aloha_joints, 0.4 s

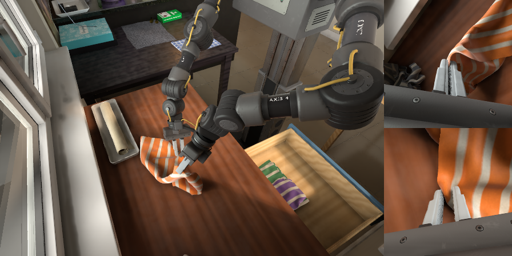R joints 51 -19 -103 12 -29 11 43, 567 106 817, 19 49 -85, 97 -21 10, 17. L joints 72 40 -100 91 -38 -36 63, 642 279 997, 57 -4 -82, -73 -47 -49, 2. Torso joints 939. Camera 783 602 1606, -32 -57 -76, -86 51 -1
[1.258, 0.704, -1.753, 1.580, -0.662, -0.630, 1.097, 0.02, 0.898, -0.324, -1.803, 0.207, -0.510, 0.194, 0.758, 0.15, 0.939]

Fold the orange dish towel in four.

[1.259, 0.704, -1.752, 1.577, -0.662, -0.626, 1.096, 0.00, 0.899, -0.333, -1.881, 0.198, -0.480, 0.229, 0.828, 0.18, 0.939]
